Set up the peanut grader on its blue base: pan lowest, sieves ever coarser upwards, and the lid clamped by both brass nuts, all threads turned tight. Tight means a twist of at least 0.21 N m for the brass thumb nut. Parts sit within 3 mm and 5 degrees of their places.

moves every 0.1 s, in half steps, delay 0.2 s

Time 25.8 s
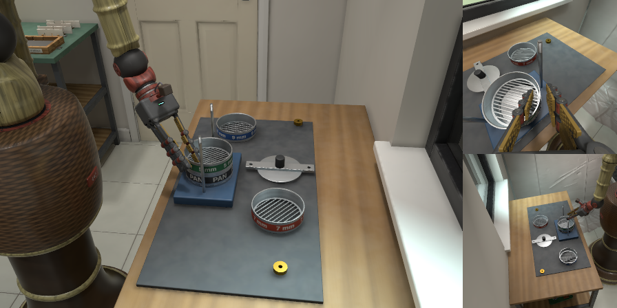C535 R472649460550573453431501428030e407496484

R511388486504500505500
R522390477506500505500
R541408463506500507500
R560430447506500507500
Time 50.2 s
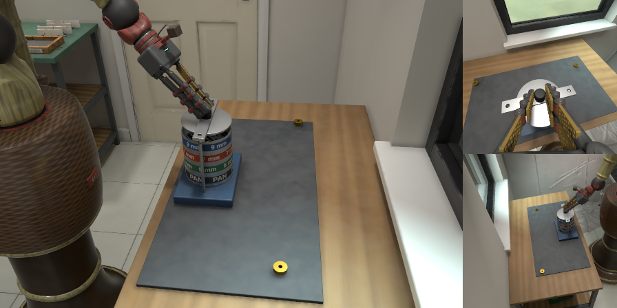C535 R482619470564573476464501407025e384479476

hold
R498480499498498501500
R502462499496498499500
R518458499493498492500
R528476496492498488500
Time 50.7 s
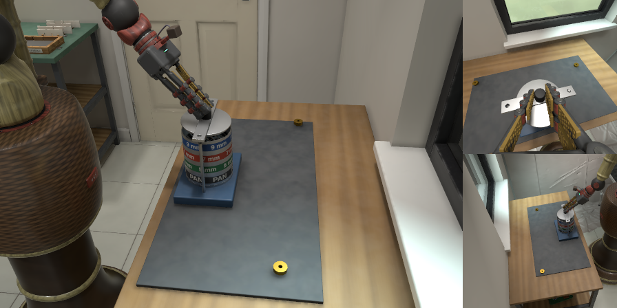C535 R482617470564573476465500406025e382478476

R526488497495498489500
R510494497
hold
hold
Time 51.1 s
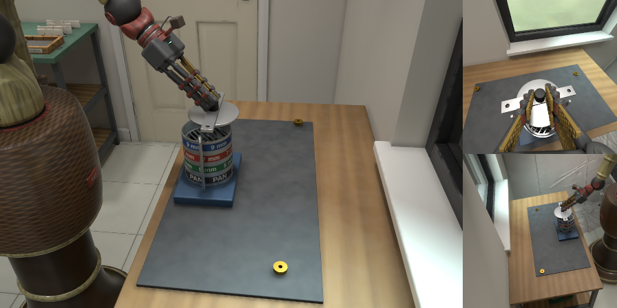C535 R487613470569568473466498406025e383479477

hold
hold
R483496499
R469498501498502501500
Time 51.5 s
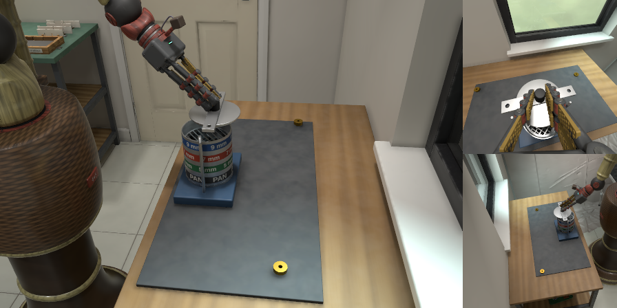C535 R487614470569568474466498406025e383479477

R465500500
R475504499
R487510500
R496514499
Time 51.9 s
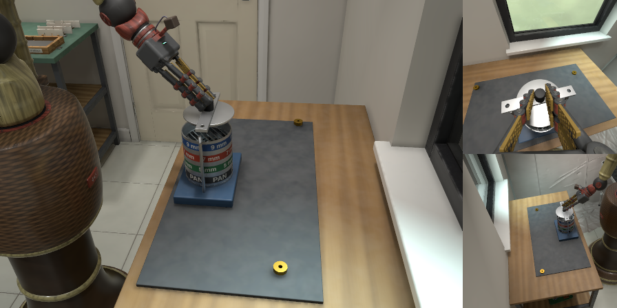C535 R482614471568568472465497406025e380478476

R499514498
R498514499
R496512499
R495512497
